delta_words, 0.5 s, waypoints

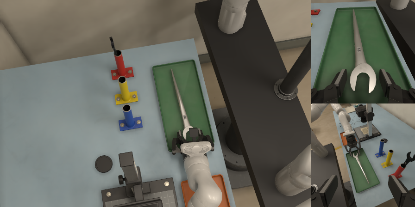R 41 907 735, -8 59 -80, -98 11 18, 85. L 88 1246 391, -7 60 80, 100 0 8, 58. Camera 1273, -2 93 38, 100 2 0

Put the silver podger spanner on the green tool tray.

R right 0 L right 1 up 69 near 11 open 27
